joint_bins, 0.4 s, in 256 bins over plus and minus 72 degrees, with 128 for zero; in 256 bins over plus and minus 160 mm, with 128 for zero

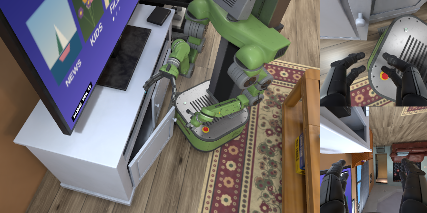R joints -34 -16 66 113 142 113 53, 474 64 820, 78 52 -34, -55 83 0, 126, tips 18 -74 147, 18 74 147, -18 74 147, -18 -74 147. L joints -5 -54 37 115 60 -114 72, 248 88 374, 3 -39 -92, -89 -42 15, 40, tips 19 28 147, 18 -28 147, -18 -28 146, -18 28 146. Torso joints 281. Camera 854 715 1821, -28 -48 -83, -86 50 0

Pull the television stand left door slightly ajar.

128 127 131 126 128 128 128 255 128 128 128 128 128 128 128 128 128 128 128 128 128 132 122 134 131 123 130 80 128 128 128 128 128 128 128 128 128 128 128 128 125
